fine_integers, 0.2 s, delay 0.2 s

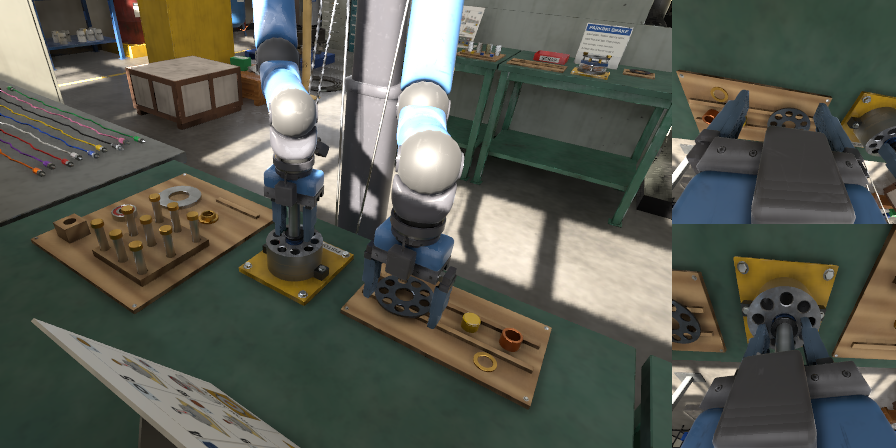R 457 157 83, -1 0 -100, 26 -97 0, 46. L 523 409 97, 0 0 -100, 0 -100 0, 94. Base. Camera 956 550 516, -71 -43 -55, -55 83 5
45726,15677,8315,-31148,-4070,202,4639,52342,40874,9666,31414,0,-9,9400,0,0,0

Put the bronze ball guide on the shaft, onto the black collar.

45430,15682,9996,-31148,-4070,195,4639,52351,40869,9664,31415,0,-6,9400,-1,0,0
